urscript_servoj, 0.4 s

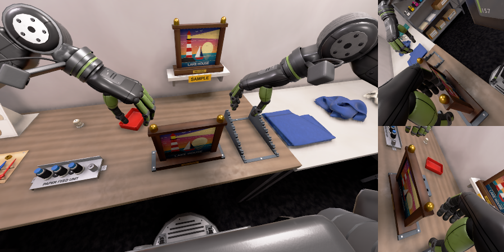R joints 121 76 -92 123 110 -71 4, 374 -232 296, 0 0 -100, 68 74 0, 44, tips 15 18 124, 21 77 126, 4 76 126, -13 77 121, -28 79 109. L joints 104 47 -78 108 128 -77 -37, 370 96 302, 1 -1 -100, 20 98 0, 44, tips 15 -17 125, 21 -76 126, 4 -77 125, -13 -77 122, -28 -78 110. Torso joints 435. Base. Camera 101 -14 552, 66 -10 -74, -15 -99 0
servoj([2.1111, 1.3179, -1.6135, 2.1533, 1.9172, -1.2464, 0.0661]) # right
rq_move(139) # right
set_thumb([0.015, 0.018, 0.124]) # right
set_index([0.021, 0.077, 0.126]) # right
set_middle([0.004, 0.076, 0.126]) # right
set_ring([-0.013, 0.077, 0.121]) # right
set_little([-0.028, 0.079, 0.109]) # right
servoj([1.8106, 0.8233, -1.3557, 1.8798, 2.2309, -1.3524, -0.6371]) # left
rq_move(138) # left
set_thumb([0.015, -0.017, 0.125]) # left
set_index([0.021, -0.076, 0.126]) # left
set_middle([0.004, -0.077, 0.125]) # left
set_ring([-0.013, -0.077, 0.122]) # left
set_little([-0.028, -0.078, 0.110]) # left
set_torso([0.435])
set_base([0.000, 0.000, 0.0000])

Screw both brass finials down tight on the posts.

servoj([2.1269, 1.5071, -1.5941, 2.1179, 1.9832, -1.3619, -0.1286]) # right
set_little([-0.027, 0.078, 0.109]) # right
servoj([1.8162, 1.0527, -1.3355, 1.9721, 2.3131, -1.4548, -0.7360]) # left
rq_move(137) # left
set_thumb([0.015, -0.018, 0.124]) # left
set_middle([0.004, -0.076, 0.126]) # left
set_little([-0.028, -0.079, 0.110]) # left
set_torso([0.436])
